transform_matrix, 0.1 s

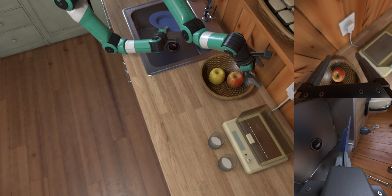R 34 238 972, -72 50 -48, -40 26 88, 3. L 533 455 1118, 25 59 -77, 82 -55 -15, 80. Base. Camera 880 -99 1940, -44 9 -89, 31 95 -6
right matrix: -0.564 -0.396 -0.725 0.034 -0.826 0.264 0.498 0.238 -0.006 0.880 -0.476 0.972; gripper: 0.003
left matrix: 0.509 0.823 0.251 0.533 0.594 -0.548 0.589 0.455 0.622 -0.151 -0.768 1.118; gripper: 0.080
base: 0.000 0.000 0.000

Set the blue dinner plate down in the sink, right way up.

right matrix: -0.509 -0.435 -0.742 0.014 -0.861 0.256 0.440 0.245 -0.001 0.863 -0.505 0.924; gripper: 0.000
left matrix: 0.509 0.823 0.252 0.533 0.595 -0.548 0.588 0.456 0.622 -0.150 -0.769 1.118
